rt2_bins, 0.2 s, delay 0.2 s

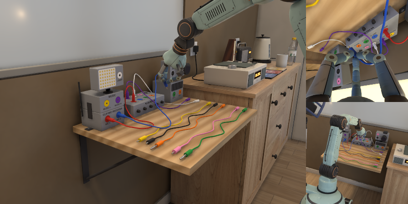R 608 -94 147, 55 -17 -82, 80 39 46, 7, tips 0 -17 147, 9 2 143, -9 2 143. Base. Camera 17 776 348, 58 -77 -28, -80 -60 0

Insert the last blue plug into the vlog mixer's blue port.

0 151 144 127 154 115 111 255 128 128 128 128 128 128 128 128 128 128 128 128
